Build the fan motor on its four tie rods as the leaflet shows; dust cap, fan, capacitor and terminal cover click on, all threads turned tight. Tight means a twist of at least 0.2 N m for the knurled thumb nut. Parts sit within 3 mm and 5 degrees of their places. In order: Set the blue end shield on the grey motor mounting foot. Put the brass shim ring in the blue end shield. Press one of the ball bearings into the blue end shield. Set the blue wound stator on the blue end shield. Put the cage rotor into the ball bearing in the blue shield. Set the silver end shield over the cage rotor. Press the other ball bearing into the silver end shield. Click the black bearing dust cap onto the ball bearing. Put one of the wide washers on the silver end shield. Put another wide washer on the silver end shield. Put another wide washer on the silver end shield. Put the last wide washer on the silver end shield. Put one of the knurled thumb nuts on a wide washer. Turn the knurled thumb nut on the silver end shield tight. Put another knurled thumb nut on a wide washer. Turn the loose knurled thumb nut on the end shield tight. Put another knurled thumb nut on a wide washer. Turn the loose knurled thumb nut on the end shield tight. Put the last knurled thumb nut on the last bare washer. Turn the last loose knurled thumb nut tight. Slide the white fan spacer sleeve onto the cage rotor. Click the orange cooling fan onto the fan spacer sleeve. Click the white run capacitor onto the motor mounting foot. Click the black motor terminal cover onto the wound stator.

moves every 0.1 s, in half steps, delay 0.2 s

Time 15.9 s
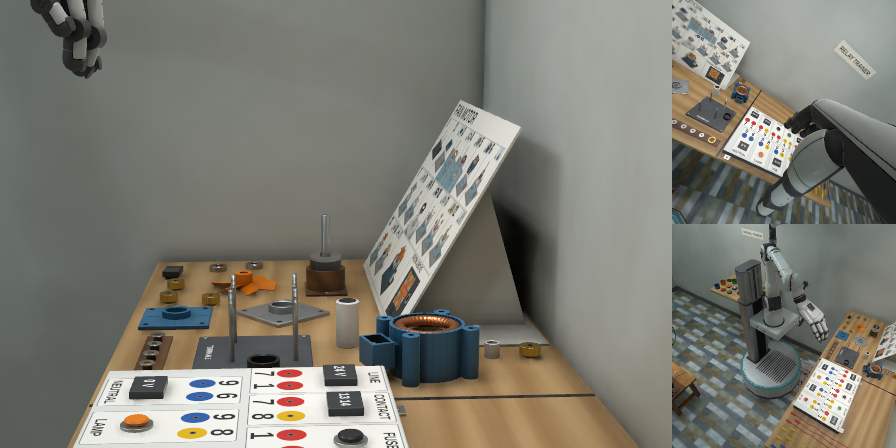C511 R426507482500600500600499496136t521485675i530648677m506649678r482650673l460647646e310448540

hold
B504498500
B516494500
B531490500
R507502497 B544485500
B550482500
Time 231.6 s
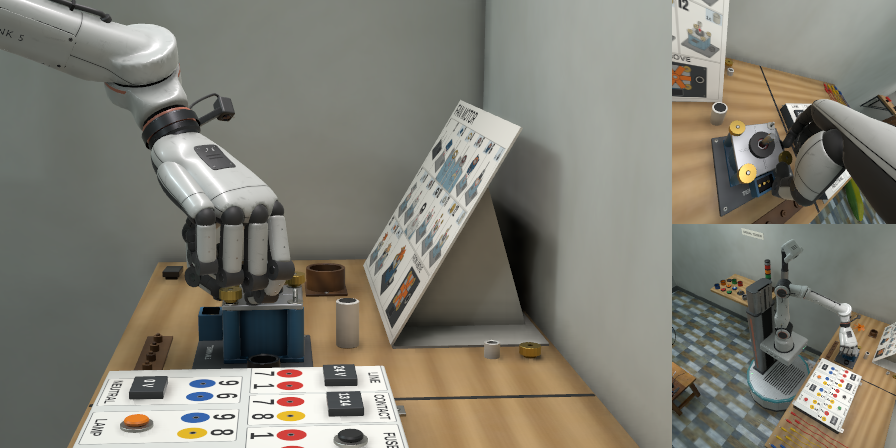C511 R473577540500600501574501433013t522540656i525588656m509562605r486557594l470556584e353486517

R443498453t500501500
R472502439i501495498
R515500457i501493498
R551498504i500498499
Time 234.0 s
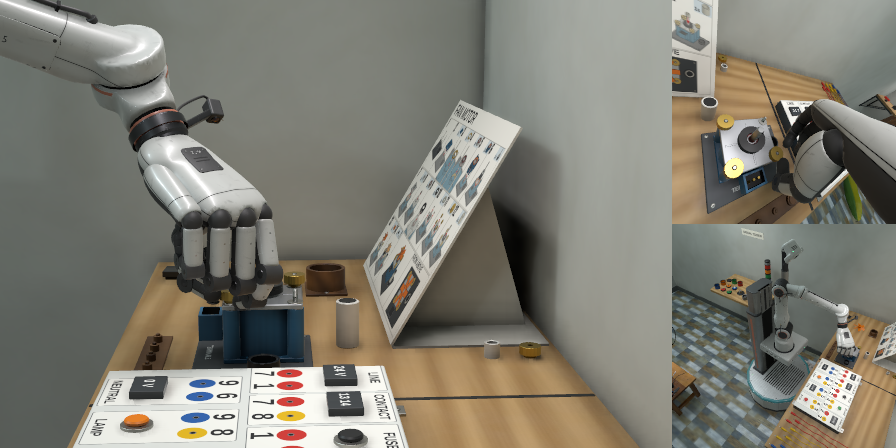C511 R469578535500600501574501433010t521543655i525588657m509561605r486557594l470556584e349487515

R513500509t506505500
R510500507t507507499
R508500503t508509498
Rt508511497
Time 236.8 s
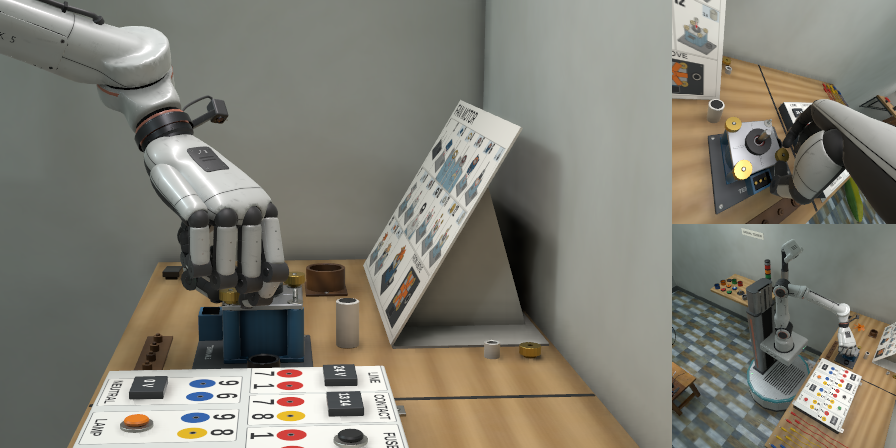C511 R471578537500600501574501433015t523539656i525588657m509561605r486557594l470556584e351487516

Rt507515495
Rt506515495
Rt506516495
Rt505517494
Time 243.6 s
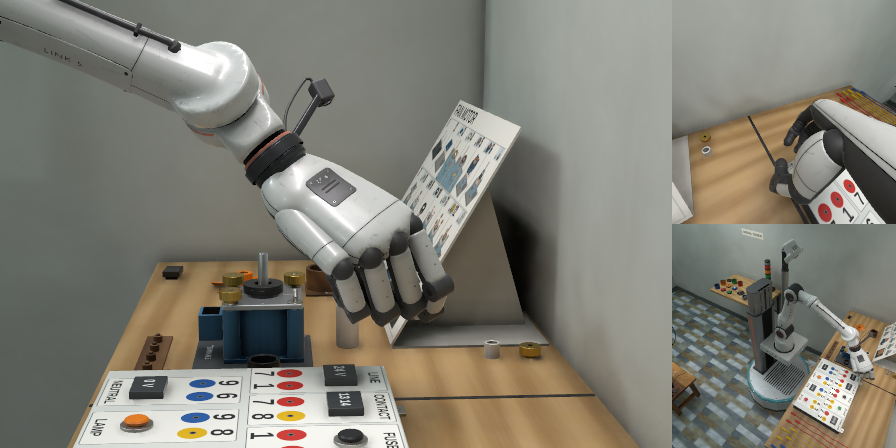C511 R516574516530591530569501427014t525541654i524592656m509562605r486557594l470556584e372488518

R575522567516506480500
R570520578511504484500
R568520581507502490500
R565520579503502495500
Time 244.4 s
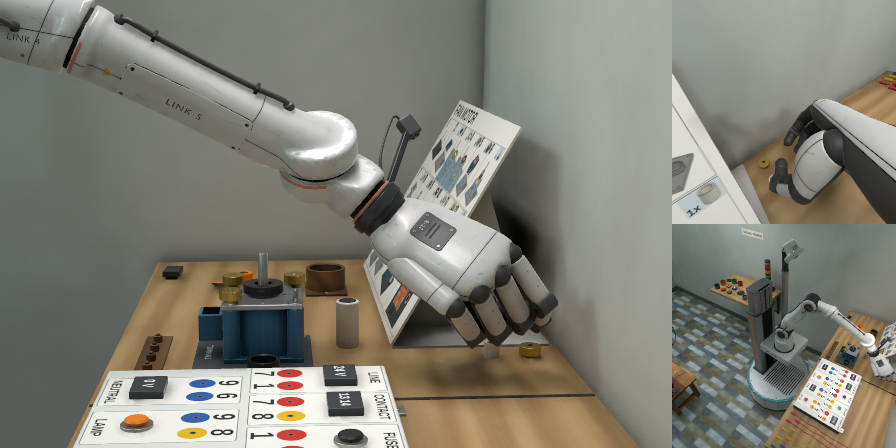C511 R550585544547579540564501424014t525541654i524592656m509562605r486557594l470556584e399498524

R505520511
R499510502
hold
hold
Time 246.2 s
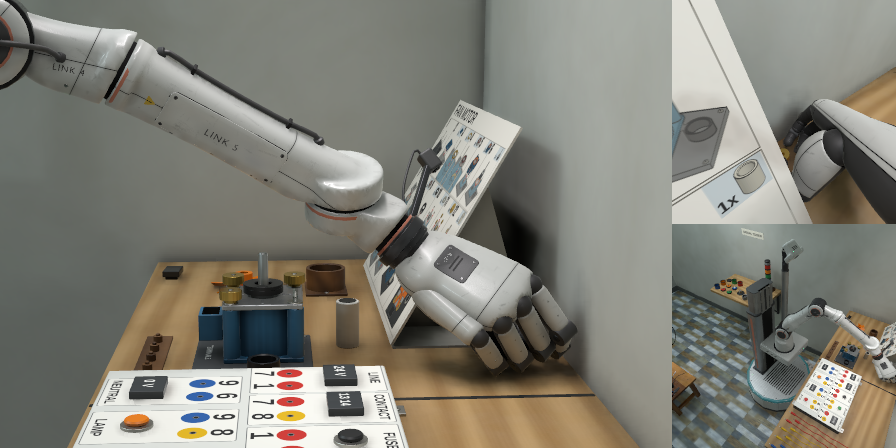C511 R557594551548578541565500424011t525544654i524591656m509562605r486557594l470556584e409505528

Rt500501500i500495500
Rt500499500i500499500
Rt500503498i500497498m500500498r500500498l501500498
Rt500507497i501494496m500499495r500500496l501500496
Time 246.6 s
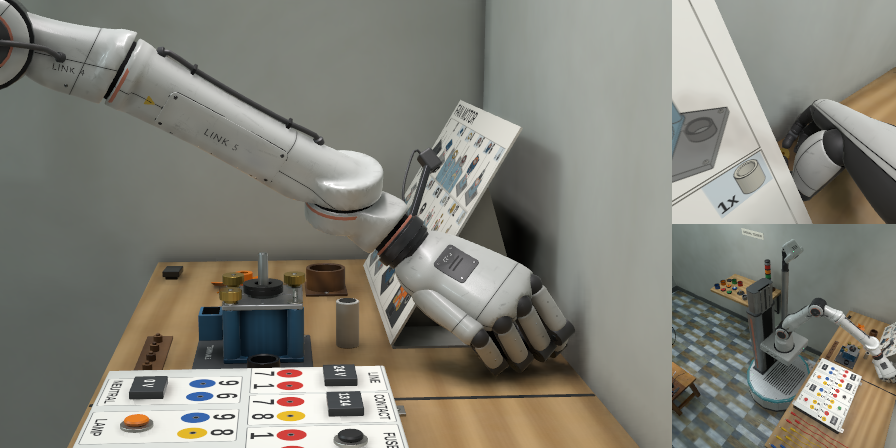C511 R557594551548578541565500424006t525547655i525586657m509562605r486557594l470556584e409505528

Rt501508497i502493496r500500496
Rt501509496i502491496m500500495r500500496l501501496
Rm500500495r500500496l501501496
Rm500500496r500501496
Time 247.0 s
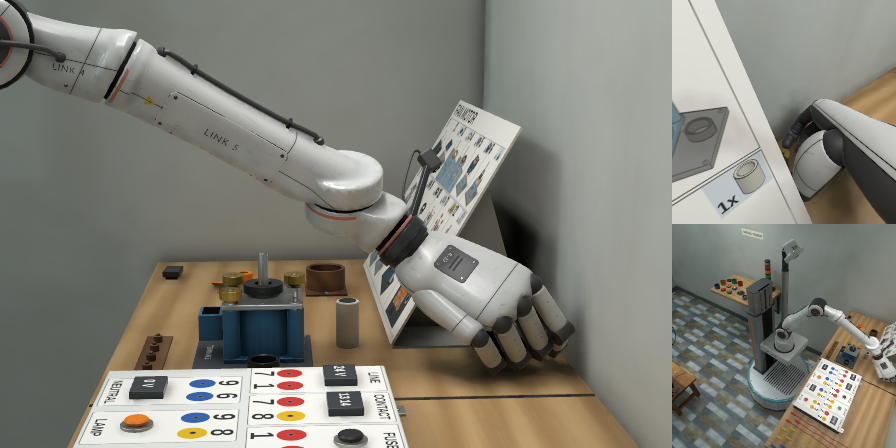C511 R556594551548578541565500424005t524546654i526585656m509561601r486557590l470556581e409505528

Rm500500496r500501496l500501497
Rm500500496r500501496l500501497
Rm500500496r499501496l500501497
R497492498m500501497l500501497
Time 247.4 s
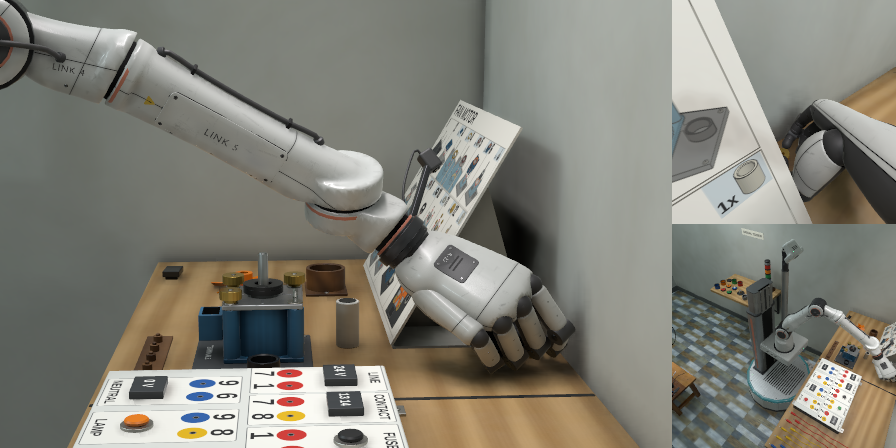C511 R556594551548578541565500424005t524547654i526585657m509561594r486558584l470558576e409505528

R495484497m500502498r499502498
R490476486500502500500
R482474473500504500500m500502498r500502499
R471480458
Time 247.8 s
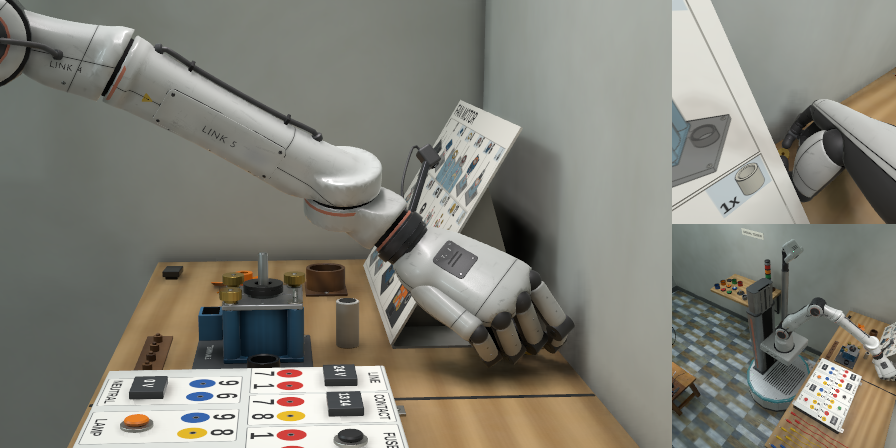C511 R556593551548578540564500423006t524547654i526585657m509563590r486559580l469559573e408505528

R460490448500504500500
R451498451500504500500
R447502461500504500500
R454510471500504500500
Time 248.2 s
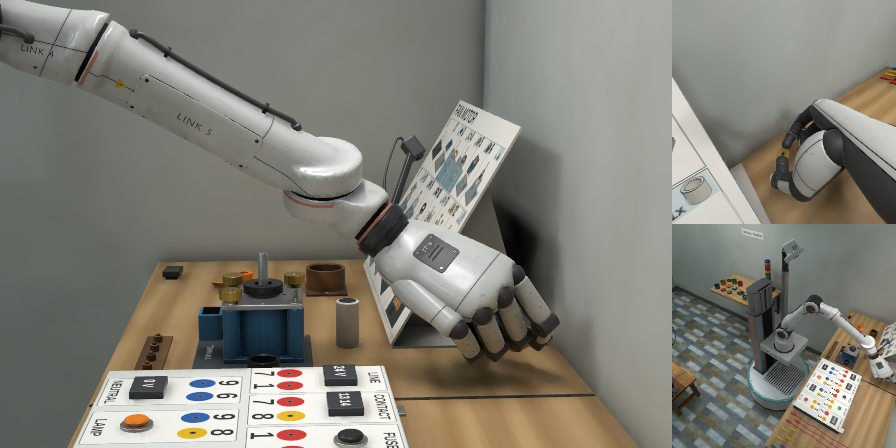C511 R549590541549578539562500422007t524547654i526585657m509564589r486560580l469559572e403500525

R463520479
R478522490500502500500
R492516497
R498508499
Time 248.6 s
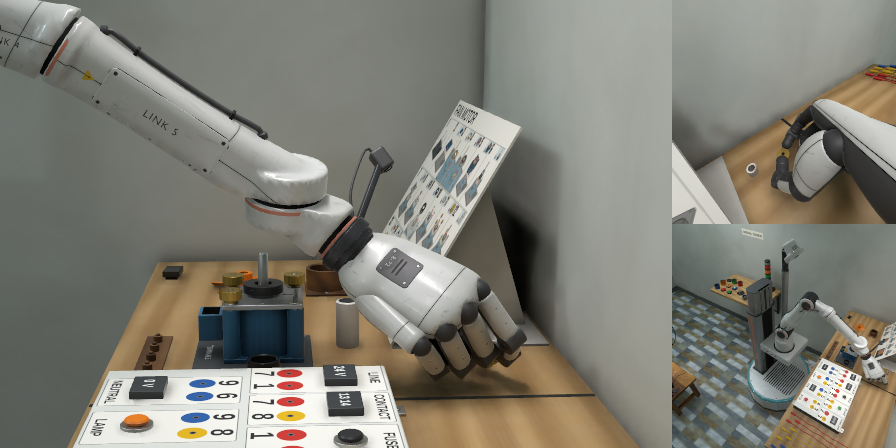C511 R541592536550578538560500420007t524547654i526585657m509564589r486560580l469559572e396496523

R498502499
hold
hold
hold
R498498499t501505498i501495498
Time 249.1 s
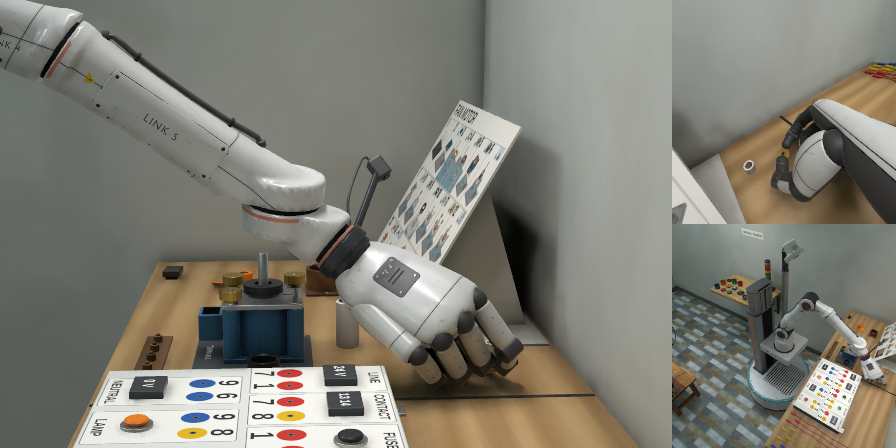C511 R541594535550578538560500420007t525547654i526585657m509564589r486560580l469559572e396497523

Rt499500500i500499500
R498496499t500499500i500501500
Rt500498500i500502500
Rt500497500i500503500
R498496499t500497500i499505500m500498507r500499502l500500504
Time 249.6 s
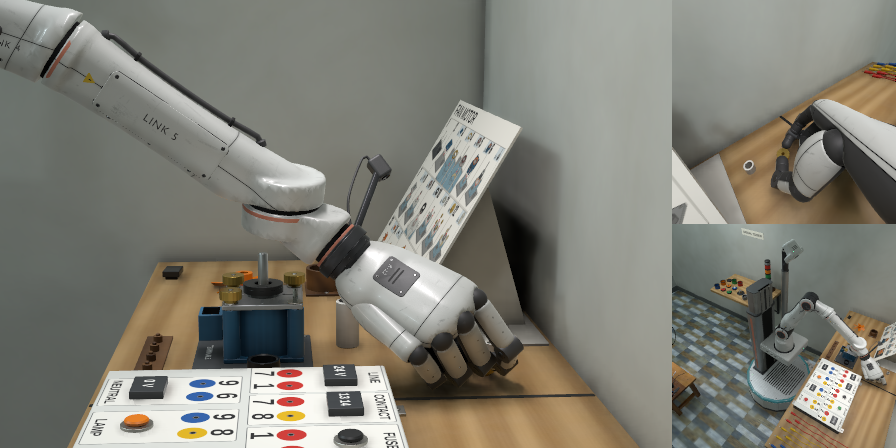C511 R540594535550578538560500420007t524546654i526585657m509564589r486560580l469559572e396496523

R498484499499500502500m500497510r500497509l500498504
R500472500498498503500m500498511r500499507l501497508
R500476500494492508500m500500508r500499504l501498506
R501488498488486514500m500501506r500500503l500500504
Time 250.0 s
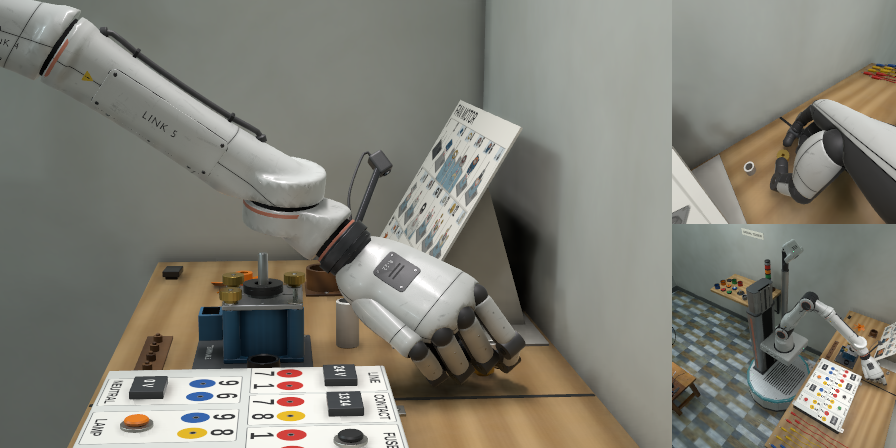C511 R540593535550578537560500420012t524543654i525590657m509562595r486558584l469558576e396496523

R504490498486482517500r500500503l500500503
R503490499485480519500r500500503
R502488501482478519500r500500503l501500502
R502488504480476518500m500500501l501499502
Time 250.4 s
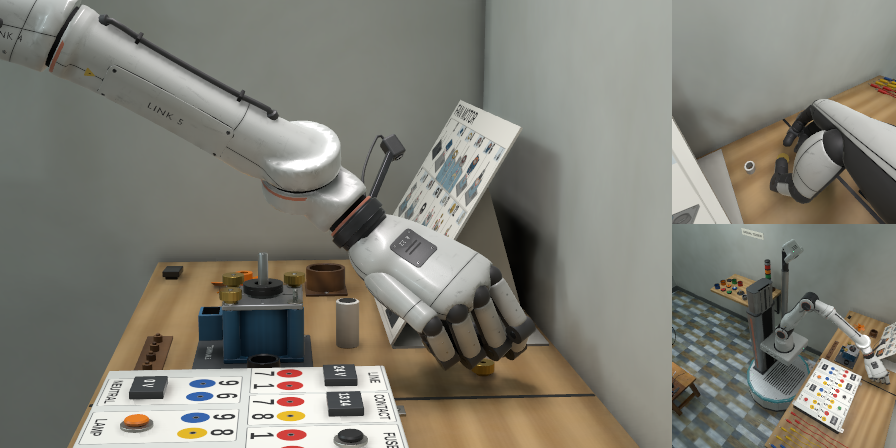C511 R541590535538586535568500427013t524543654i525591657m509562605r486558590l469556583e396496523

R503490502477474518500r500499502
R502492501476474517500
R502490501477476516500
R501490503477476516500
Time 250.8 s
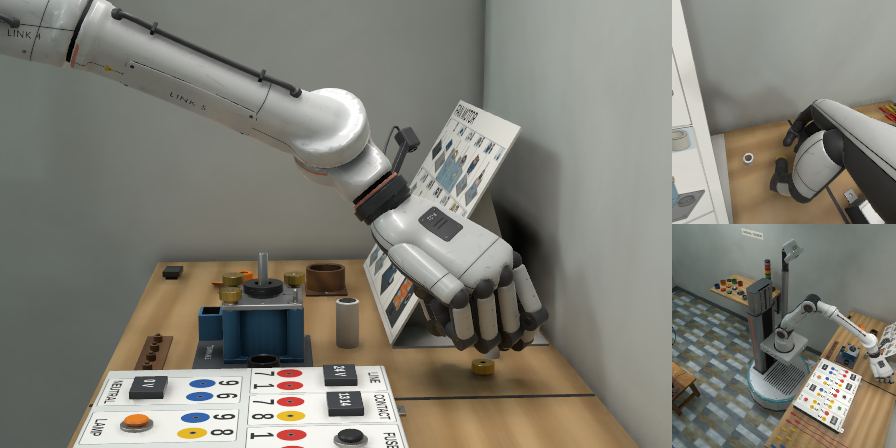C511 R541589535520595525580500440013t524543654i525591657m509562605r486557593l470555585e400499523

R501492503475476515500
R499496502474478513500
R500500500479482510500
R500506500487488505500
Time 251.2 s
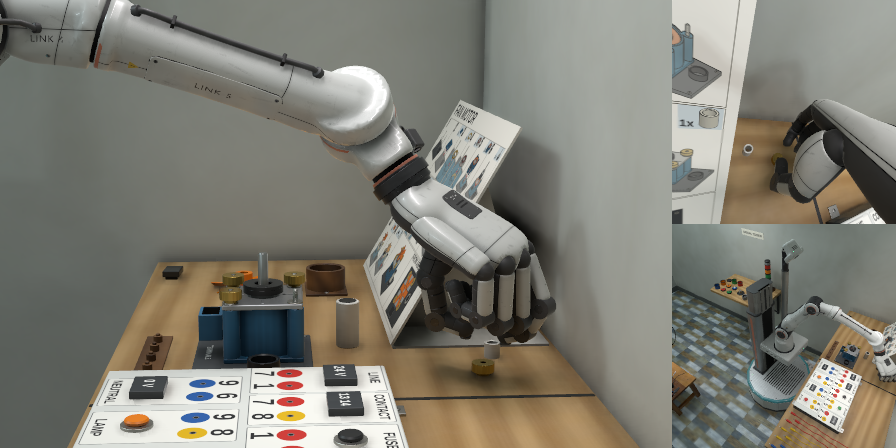C511 R540588535505599509589500455013t524543654i525591657m509562605r486557594l470555585e405501524

R500508500493494503500
hold
hold
hold
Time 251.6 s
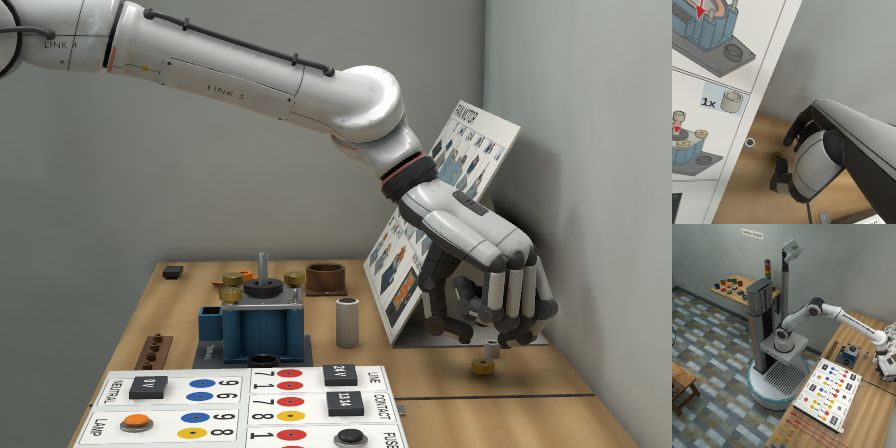C511 R540589535501600500592500462013t524543654i525591657m509562605r486557594l470555585e407504526

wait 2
R498510496501500498500
R496522495
R496526495
R497520498
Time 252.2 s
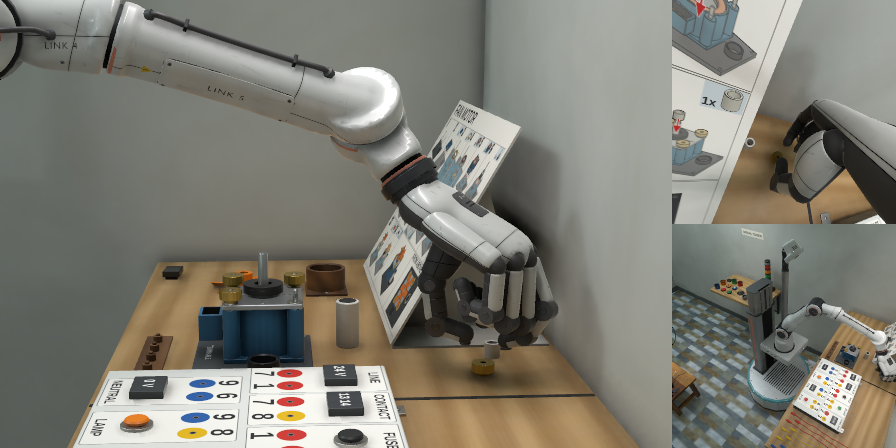C511 R540590535501600501592499462013t524543654i525591657m509562605r486557594l470555585e407504526

R498510499
hold
hold
Rt500505500i500495500
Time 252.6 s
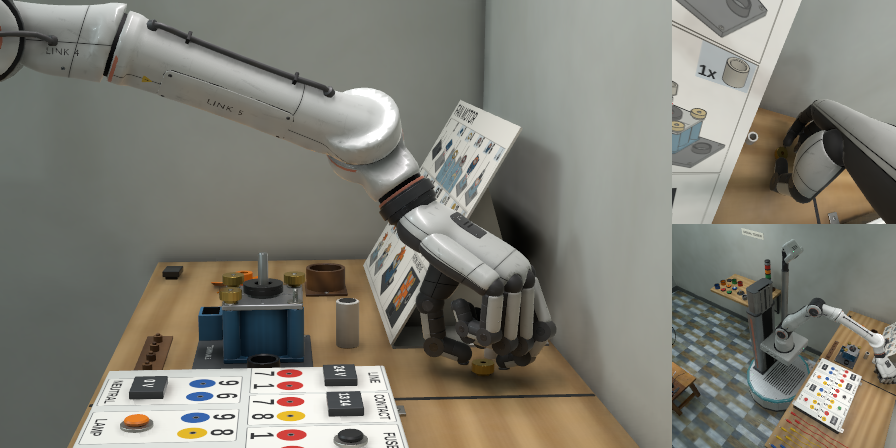C511 R540595534501600501592499462013t524543654i525591657m509562605r486557594l470555585e408504526

hold
Ri500495500
Rt500502500i501494499
Rt500502500
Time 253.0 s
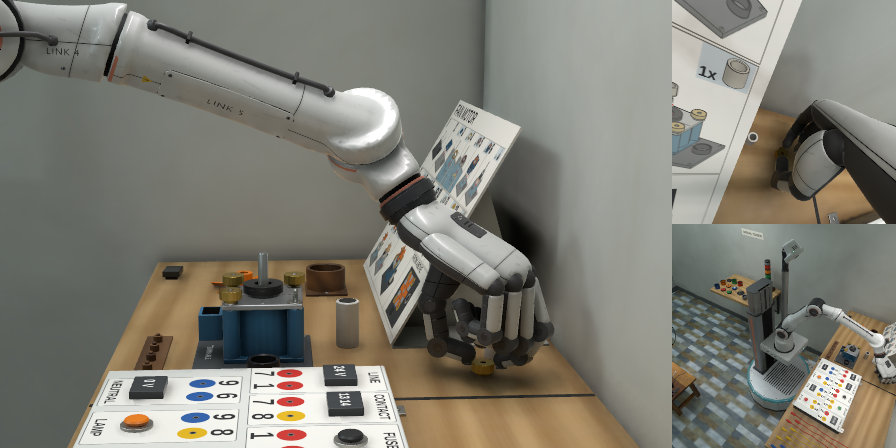C511 R540595534501600501592499462007t524546654i525587657m509562605r486557594l470555585e408504526

Rt500499500i500498499
Rt500503498i500496498m500500497r500501497l500501497
Rt501507496i501493496m500499495r500500496l501500496
Rt501508496i502492496r500500496l501501496
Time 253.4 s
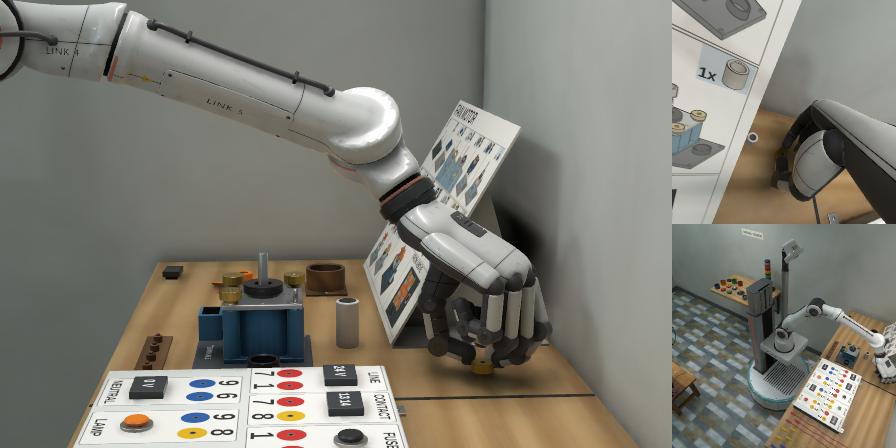C511 R540594534501600501592499462006t524546655i525584657m509562605r486557593l470555585e408504526

R498494499t501510496i502491496m500500495r500500496l501501496
R498482499500498500500m500500495r500500496l501501496
R497464501500492500500m500500496r500501496l501501497
R487450501500482500500m500500496r500501496l500501497
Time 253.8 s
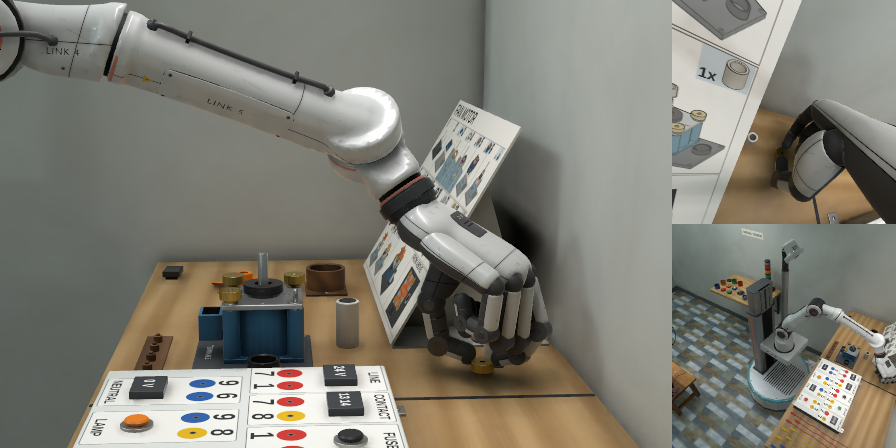C511 R540594534501600501592499462005t525547654i526584657m509561600r486557588l470556580e408504526

R473442501500472500500m500500496r499501496l500501497
R459442503500464500500m500500496r499501496l500501497
R449446503501462498500m500501496l500501497
R442452503502462501500
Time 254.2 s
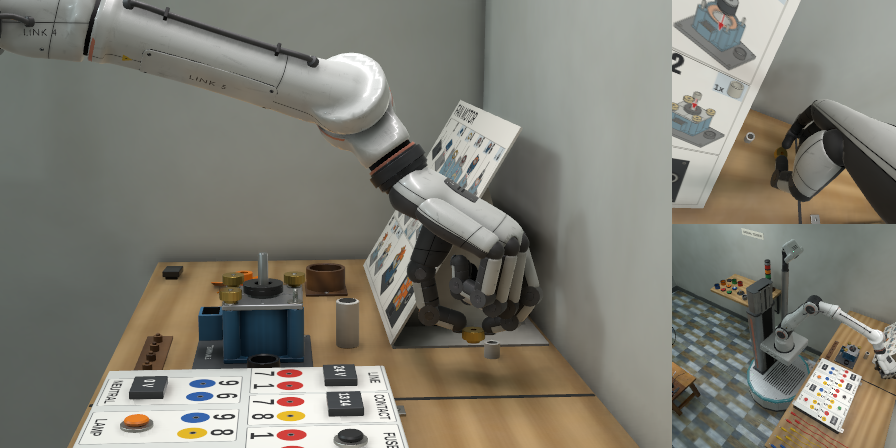C511 R536584535501600500597499477005t525547655i526585657m509561593r486558583l470558575e403500524

R439458504502462501500m500502498r500502499l500501498
R438462505502460501500
R435464506502460501500
R434464508502460501500r499501499
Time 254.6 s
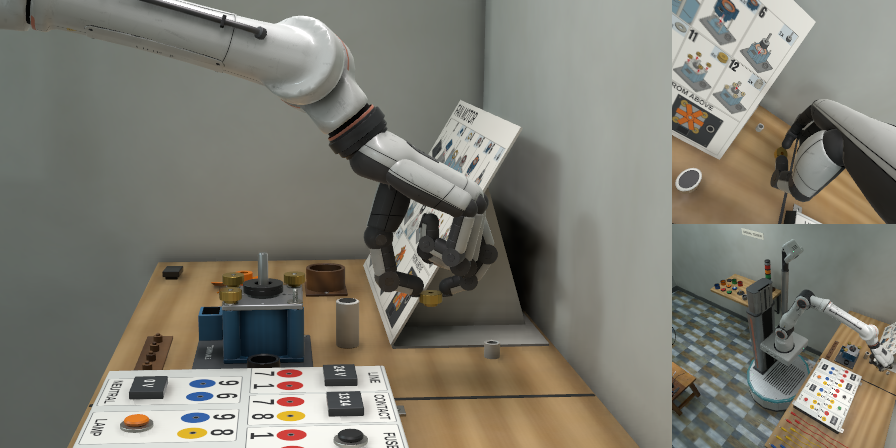C511 R526575536502600500600498502006t525547655i526585657m509563590r486559580l469559573e390494521

R433468505501462503500
R432470506502462504500
R432472506502462504500
R429476507501462503500
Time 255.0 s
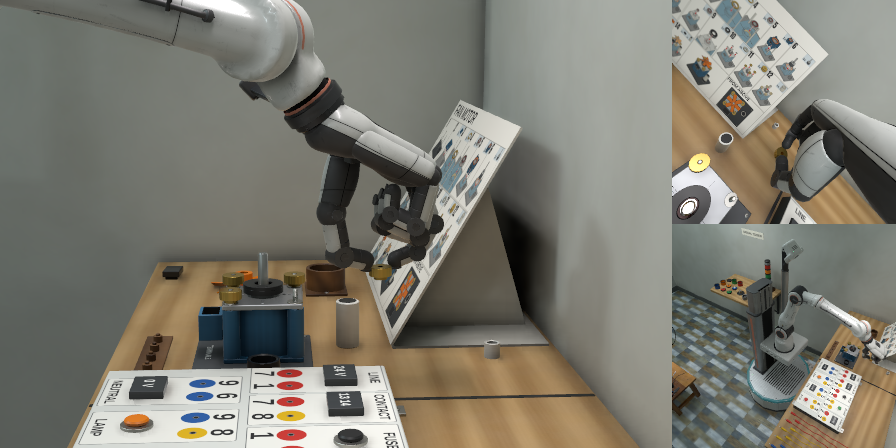C511 R510567537502600499594498535006t525547655i526585657m509564589r485561579l469559572e379489518

R429482507501460503500
R432494506502460504500
R441512505502464504500
R457526502501472503500
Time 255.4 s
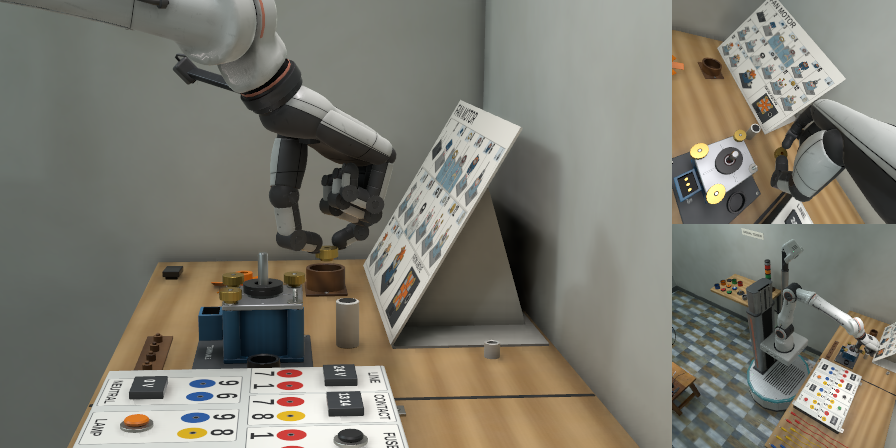C511 R496563539503600500580498560006t525547655i526585657m509564589r485561579l469559572e369487517

R477534501501482503500
R493528500
R498514499
hold
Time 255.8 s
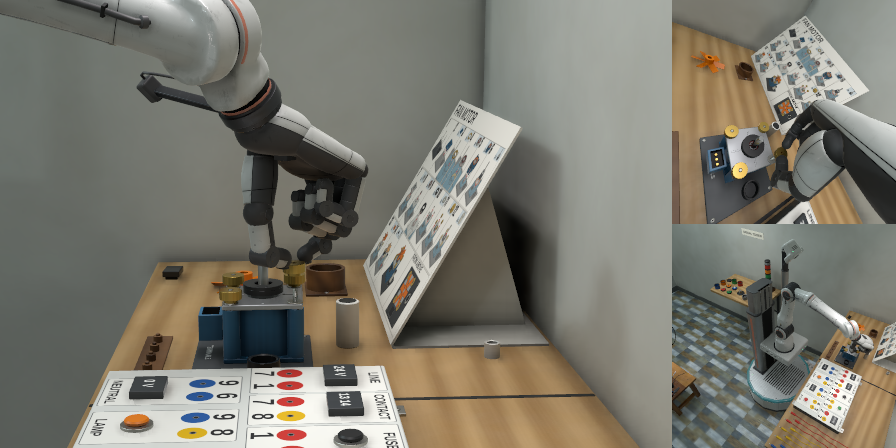C511 R489568540502600500568499573006t525547655i526585657m509564589r485561579l469559572e367487517

hold
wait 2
R498506499502498501500
R498512499
R498514499
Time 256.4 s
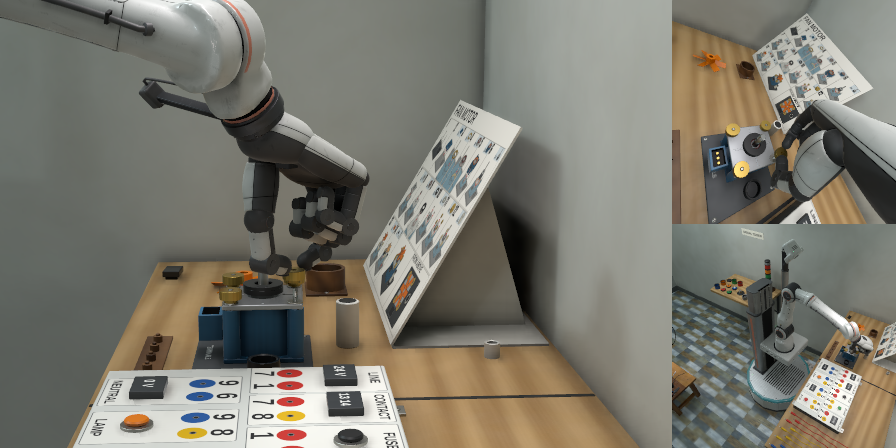C511 R489569540501600500568499573006t525547655i526585657m509564589r485561579l469559572e368487517

R498514499
R497514501
R497516501499500502500
hold
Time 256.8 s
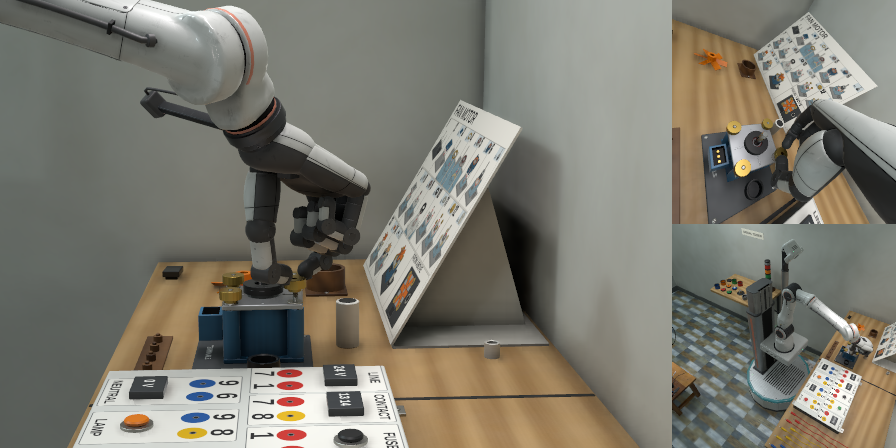C511 R489572540501600501567499574006t525547655i526585657m509564589r485561579l469559572e369487517

hold
Rt501507497i501493497
Rt500502499i500497499
Rt500499500i500501500
R497500498t500498500
R497498498t500497500i500502500
R498498499t500497500i500503500
R498512499t500496500i499506500m500499503r500499502l500499502
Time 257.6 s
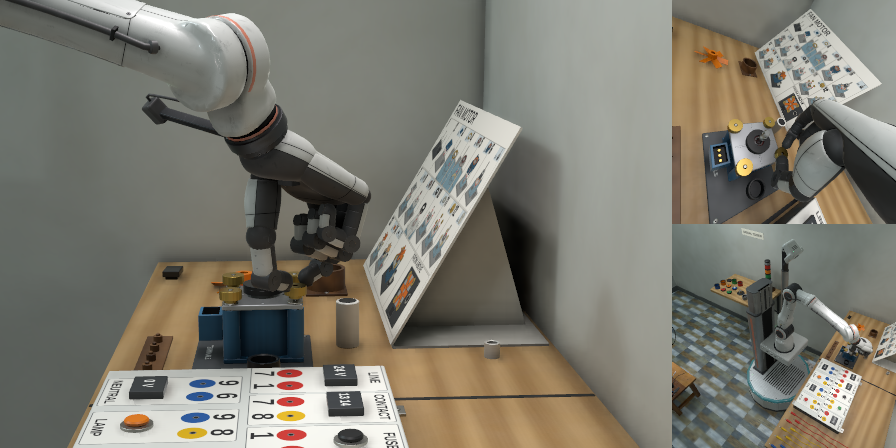C511 R489574540500600500567500574006t524547655i525585657m509564589r485561579l469559572e370488517

R498522499t500501500i499501500m500499508r501496505
R492518494m500498510r500498508l500499506
R490504486m500499510r500499506l501497509
R502498472m500500507r500500503
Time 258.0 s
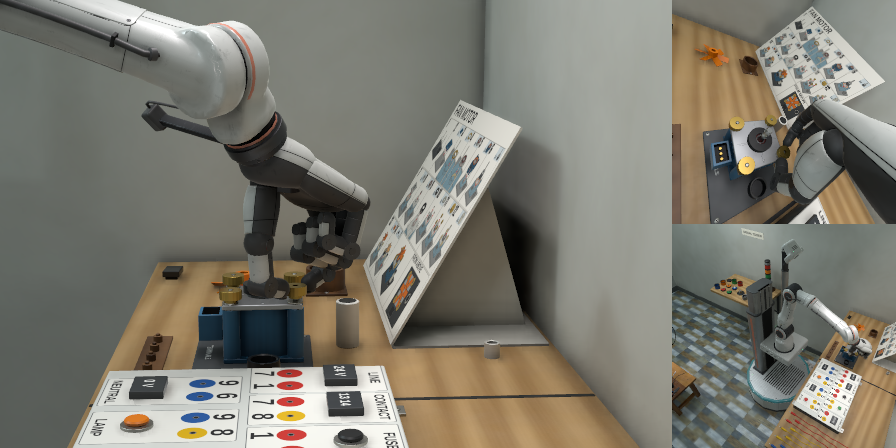C511 R488576540500600500567500574013t524543655i525590657m509563591r486560581l468559573e370488517

R518500467i501496498r500500503l501498504
R531500490i501494497r500500503l501500502
R529498525i501494498r500500503
R492498553i500499500r500500503
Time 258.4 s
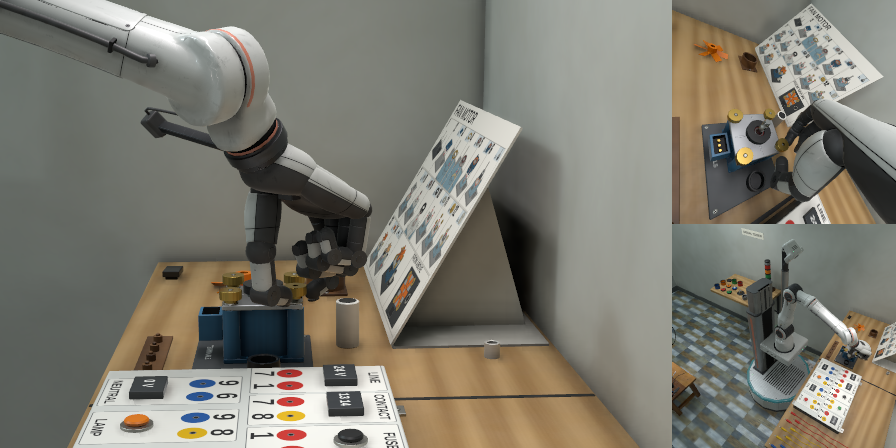C511 R489577536500600500567500574011t524545655i524593658m509562603r486557588l469556582e372488516

R452498555m499500501l501500501
R437498524r500500502
R456498486t506508498i500501500
R503498451m500500501
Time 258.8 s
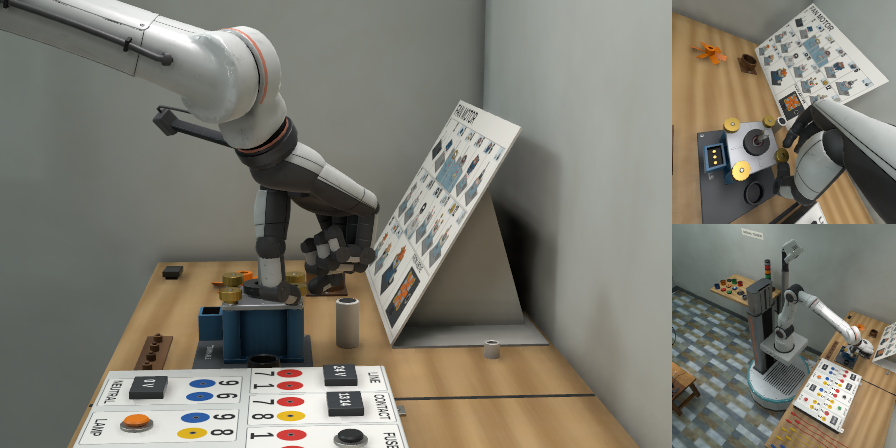C511 R489577542500600500567500574015t519538656i525587656m509562604r486557592l470556584e371488517

R545498446t500501500
R561500472t499499500
R540502513i500493498
R493498549
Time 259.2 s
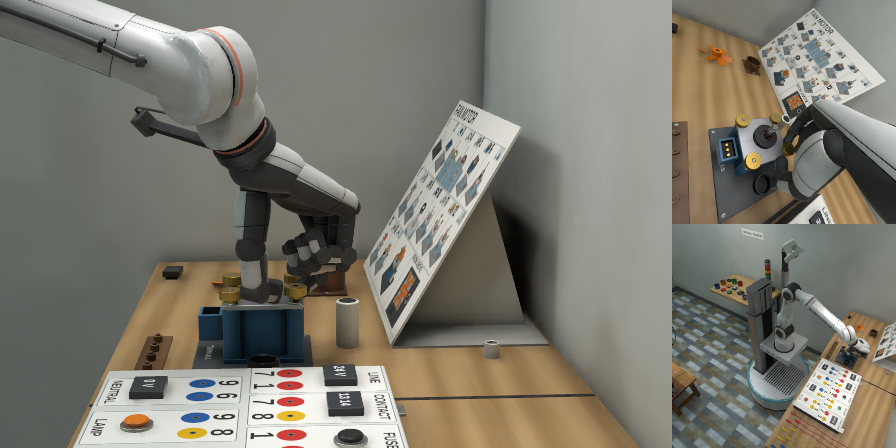C511 R488577537501600500567499574010t525546654i525594658m509562605r486557593l470556584e370488516

R452498555i500499500
R438498525
R456498486t506508498
R504498449
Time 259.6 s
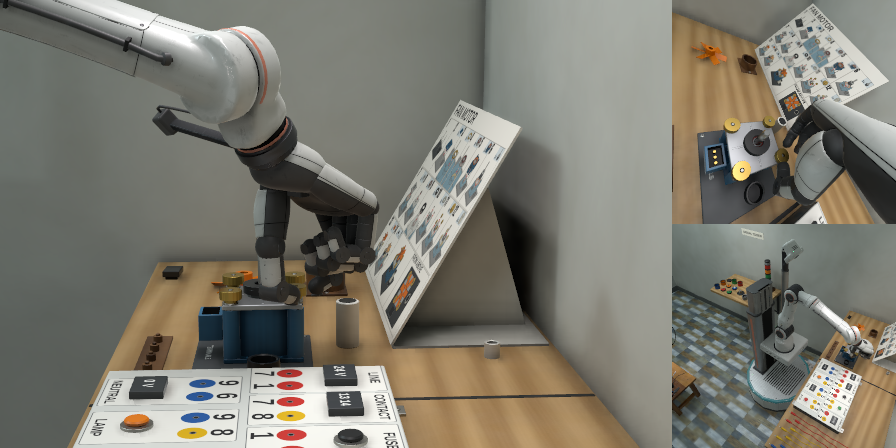C511 R489577542500600500567500574015t519538656i525588656m509562605r486557593l470556584e371488517

R544500443t501501500
R559502471
R540502513t499499501i500493498
R495498550i500498499
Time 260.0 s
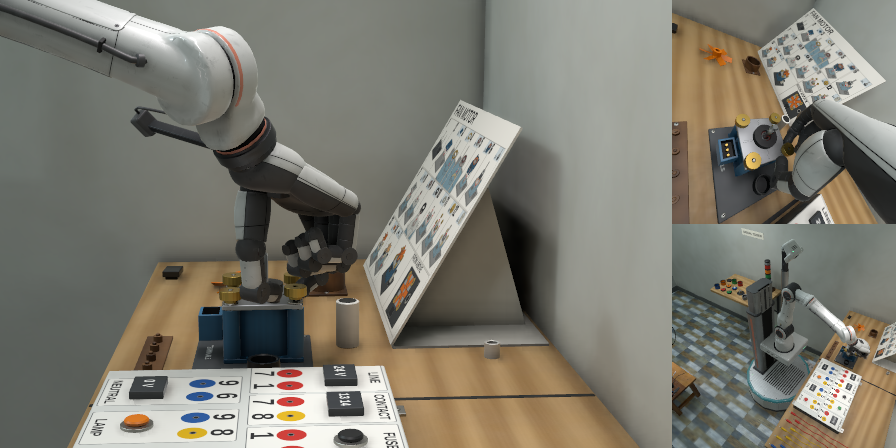C511 R486577539501600501567499574011t525546654i525594658m509562605r486557593l470556584e370488516

R452496555i500499500
R438498525501500498500t504504499
R456500486t506508497
R504498449t502503499
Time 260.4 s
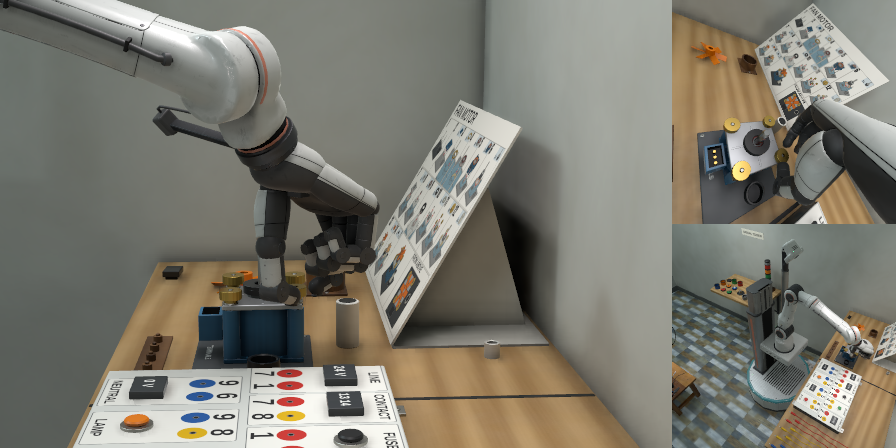C511 R489577542500600500567500574015t520538657i525588657m509562605r486557593l470556584e371488517

R544498443
R561500472t500500501
R540502513t499499500i500493497
R493498549i500498499
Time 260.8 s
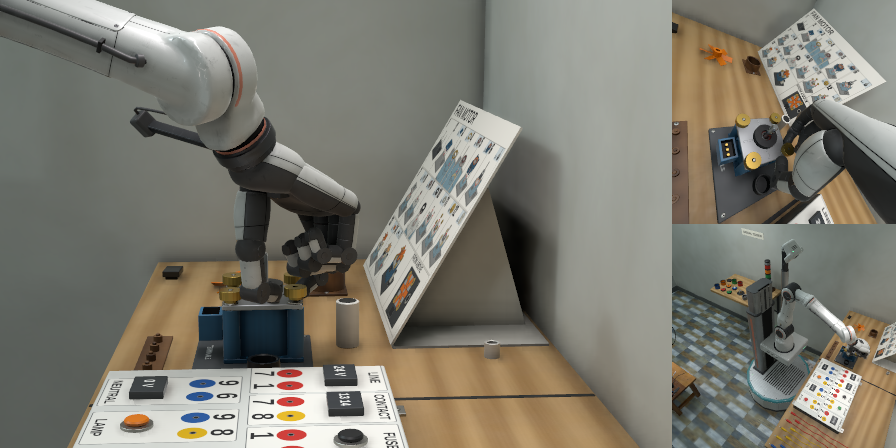C511 R488577537501600500567499575011t525546654i524594659m509562605r486557593l470556584e370488516

R452498555
R438498525t504503499
R456498486t506508498
R504498449t502503499
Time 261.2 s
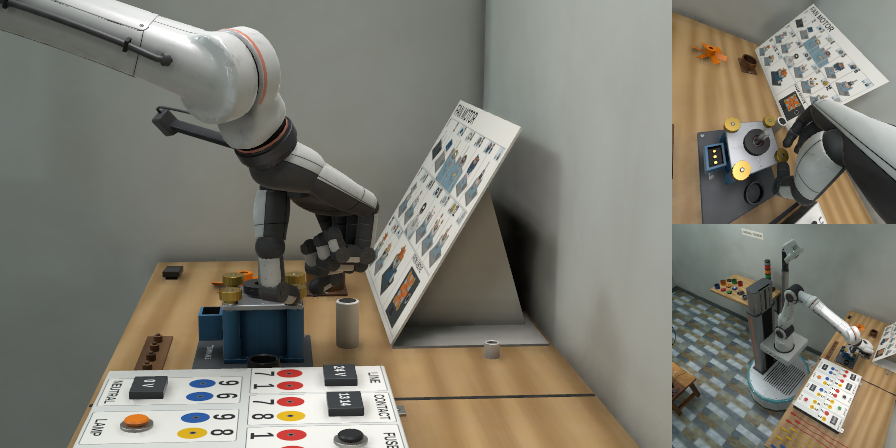C511 R489577542500600500567500574015t520538656i525588657m509562605r486557593l470556584e371488517

R544500443t500501500
R560500469i500497499
R540502513i500493498
R495498550i500498499
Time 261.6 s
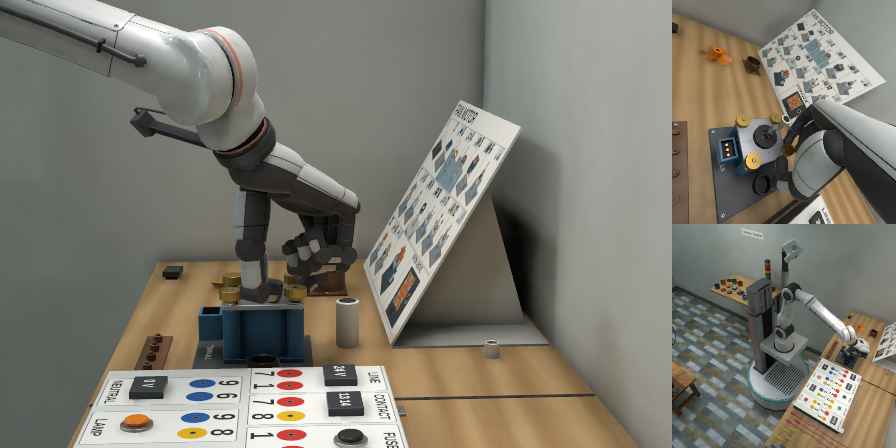C511 R486577539501600501567499574011t525546654i525594658m509562605r486557593l470556584e370488516

R452498555i500499500
R438498525
R455500488t506508498
R504498449
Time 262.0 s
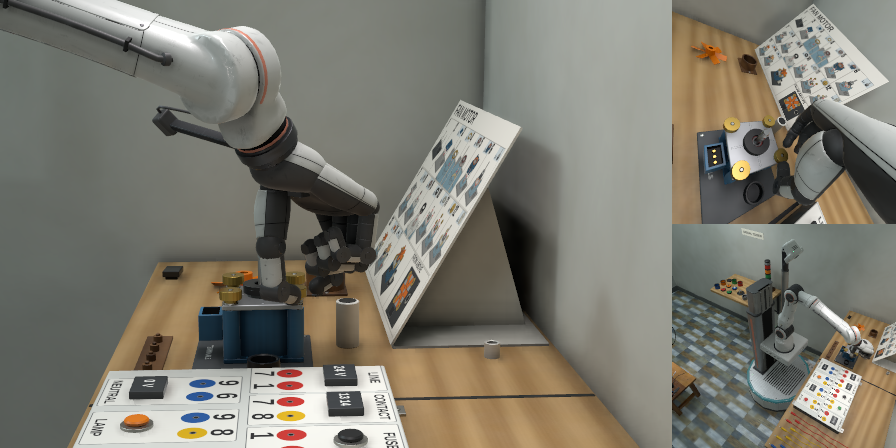C511 R489577542500600500567500574015t519538656i525588657m509562605r486557593l470556584e371488517

R544498443t501500500
R559500471t499499501
R540502513t499499500i501493497
R493498549i500498499
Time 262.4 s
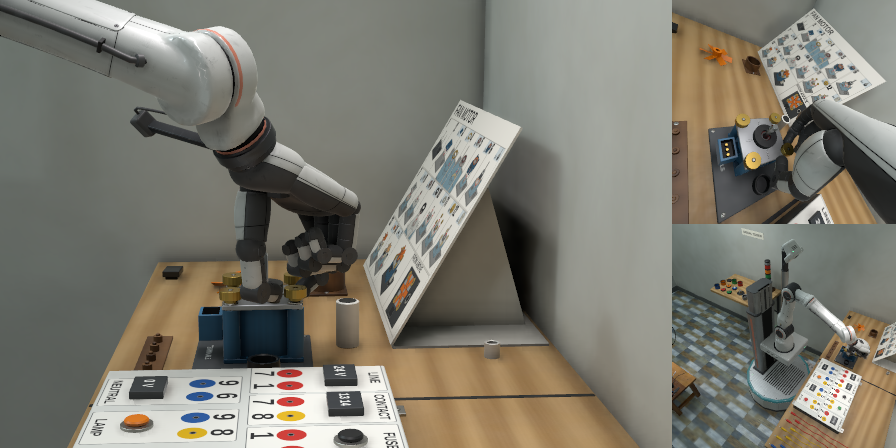C511 R488577537501600500567499575010t525546654i524594659m509562605r486557593l470556584e370488516

R452498555
R438498525
R456498486t506508498
R504498449t502503500
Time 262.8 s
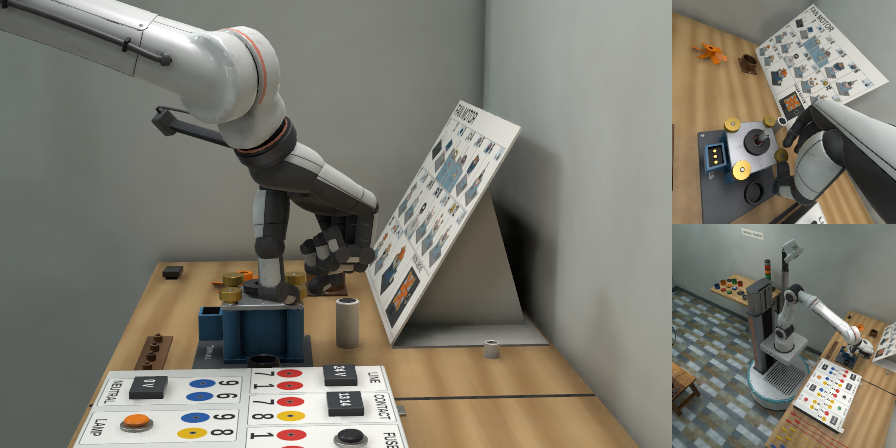C511 R491577541500600500567500574014t519540656i525588656m509562605r486557593l470556584e370488517

R546500444t500501500
R561502472t499499500i500497499
R540502513t499499500i501493498
R493498549i500498499
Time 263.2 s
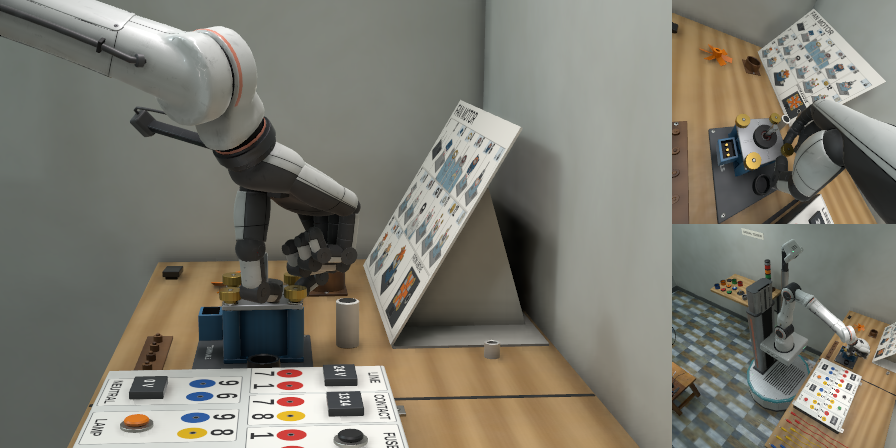C511 R488577537501600500567499575010t525546655i524594658m509562605r486557593l470556584e370488516

R454496556i500499500
R448498532
R472500502t506509498
R490500486t502504499
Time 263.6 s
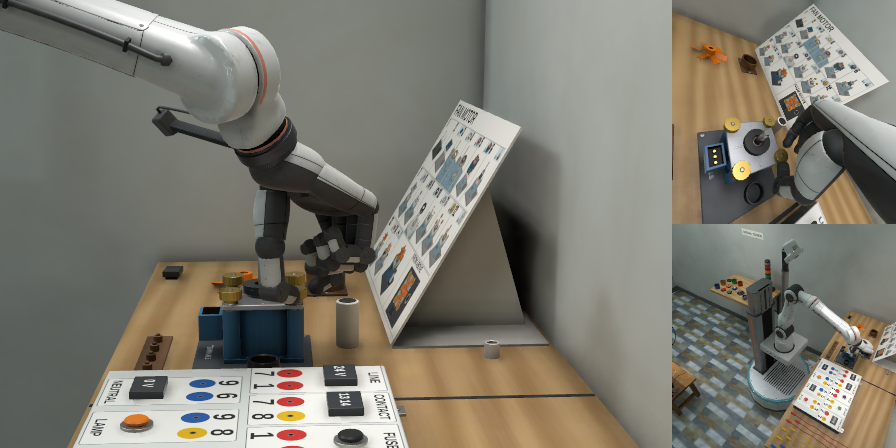C511 R491577541500600500567500574014t519539656i525588656m509562605r486557593l470556584e371488517

Rt500501500
hold
hold
R487498494t500499500
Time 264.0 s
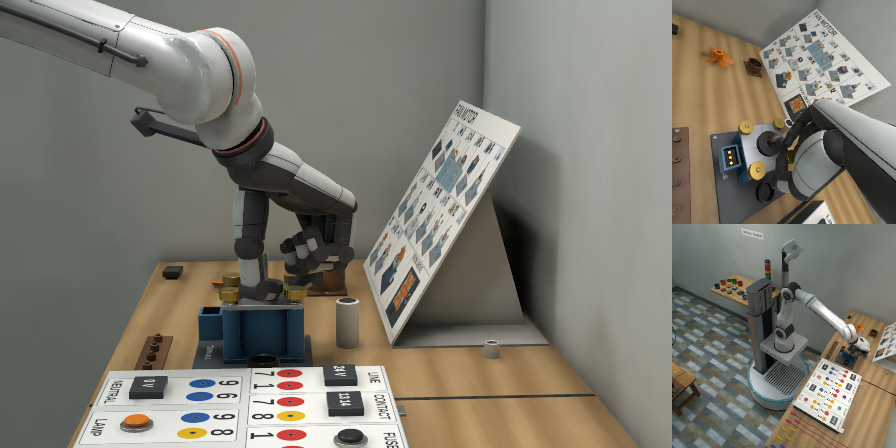C511 R485577543501600500567499574007t525546655i525588657m509562605r486557593l470556584e367487517

R483498483500502500500
R512498462
R549498451
R561500472
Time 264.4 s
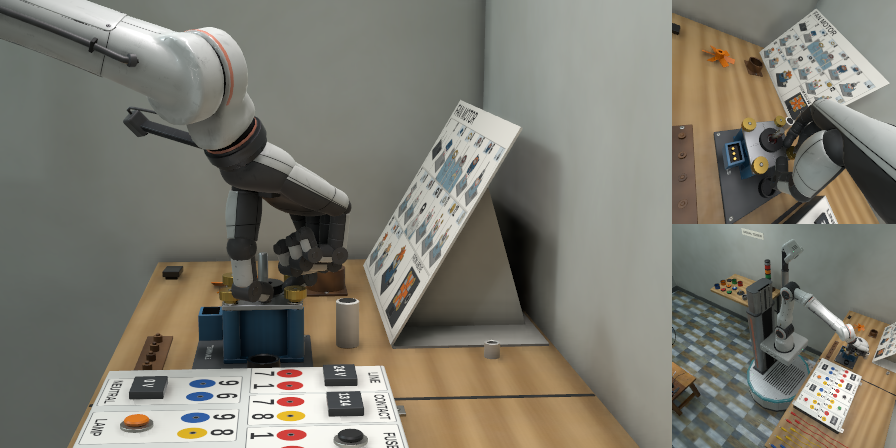C511 R484577540501600500568499574009t524545655i525588657m509562605r486557593l470556584e365487517

R541502511
R493498549
R452498555
R437498527
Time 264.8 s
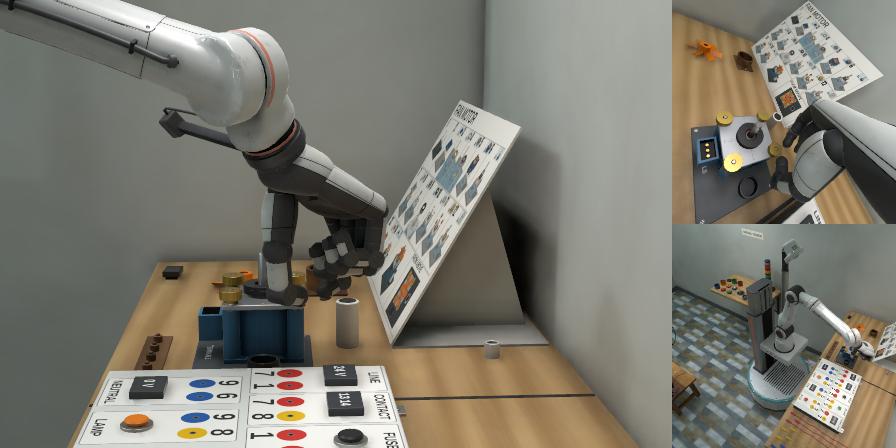C511 R494577539500600500568500574009t524545655i525588657m509562605r486557593l470556584e375489516

R456500486t506508498
R505498450t501503499
R546498444
R559500471t499500500
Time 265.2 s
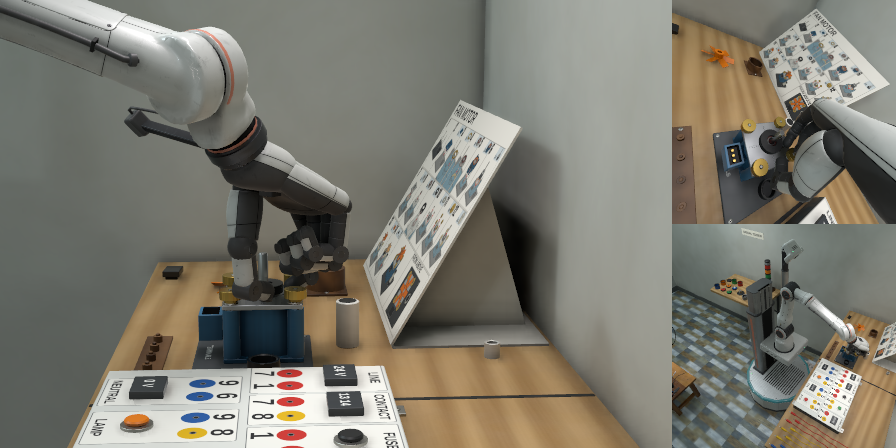C511 R484577540501600500568499574009t525545654i525589657m509562605r486557593l470556584e365487517

R541502511i500493497
R493500549i500498499
R452498555
R437498527i500500501
